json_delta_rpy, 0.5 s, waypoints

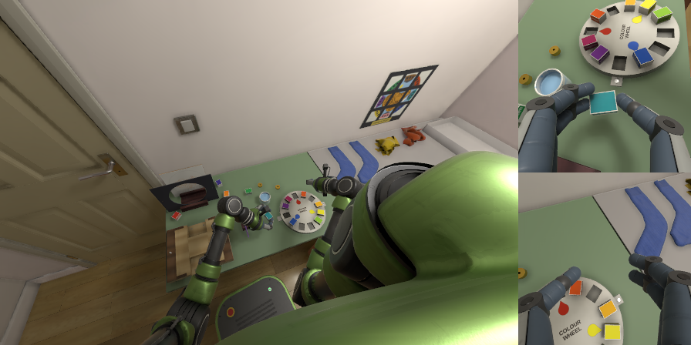R 401 -499 942, 52 -48 -71, -51 -84 19, 60, tips 0 -39 145, 12 38 147, -12 38 147. L 380 -218 860, 17 -69 -71, -98 -2 -22, 28, tips 0 22 145, 12 -21 146, -12 -24 146. Base. Camera 100 -34 1610, 55 -27 -79, -43 -90 0

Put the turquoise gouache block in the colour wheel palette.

{"right": {"position": {"x": 0.1, "y": -0.4, "z": -0.3}, "grip": 0.47, "thumb": {"thumb_x": 0.0, "thumb_y": 0.3, "thumb_z": 0.1}, "index": {"index_x": 0.0, "index_y": 0.0, "index_z": 0.1}, "middle": {"middle_x": 0.0, "middle_y": 0.0, "middle_z": 0.1}}, "left": {"position": {"x": -81.3, "y": -109.7, "z": -0.5}, "rotation": {"roll": -0.3, "pitch": -1.6, "yaw": -39.0}, "grip": 0.19, "thumb": {"thumb_x": 0.0, "thumb_y": -1.8, "thumb_z": 0.0}, "index": {"index_x": 0.0, "index_y": 0.5, "index_z": 0.0}, "middle": {"middle_x": 0.0, "middle_y": 3.7, "middle_z": -0.8}}, "base": {"forward": -0.1, "left": -0.2, "turn_left": 0.0}}
